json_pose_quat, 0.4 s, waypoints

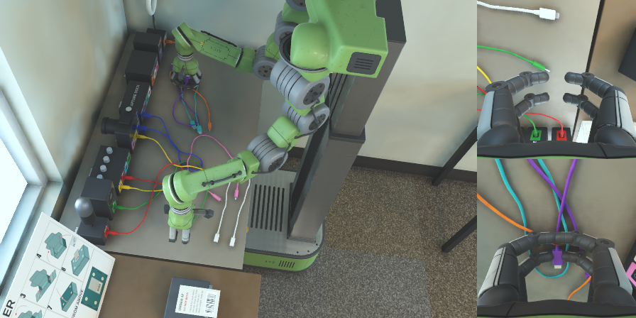R 454 -213 3, 0 0 -100, 100 -2 0, 0, tips 19 -6 127, 18 5 127, -18 15 132, -18 -12 132. L 346 438 73, 0 0 -100, 0 100 0, 21, tips 19 18 131, 18 -19 131, -18 -19 131, -18 19 131. Base. Camera 206 1019 1337, 0 -57 -82, -99 -11 8
{"right": {"position": [0.454, -0.213, 0.003], "rotation": [0.002, 0.714, 0.701, 0.000], "gripper": 0.000, "thumb": [0.019, -0.006, 0.127], "index": [0.018, 0.005, 0.127], "middle": [-0.018, 0.015, 0.132], "ring": [-0.018, -0.012, 0.132]}, "left": {"position": [0.346, 0.438, 0.073], "rotation": [0.001, 0.000, -1.000, 0.001], "gripper": 0.021, "thumb": [0.019, 0.018, 0.131], "index": [0.018, -0.019, 0.131], "middle": [-0.018, -0.019, 0.131], "ring": [-0.018, 0.019, 0.131]}, "base": [0.000, 0.000, 0.000]}

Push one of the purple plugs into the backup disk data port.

{"right": {"position": [0.454, -0.212, 0.019], "rotation": [0.001, 0.714, 0.700, 0.000], "thumb": [0.018, 0.010, 0.115], "index": [0.018, -0.019, 0.107], "middle": [-0.018, -0.023, 0.101], "ring": [-0.018, 0.025, 0.099]}, "left": {"position": [0.345, 0.438, 0.073], "thumb": [0.019, 0.019, 0.131]}}
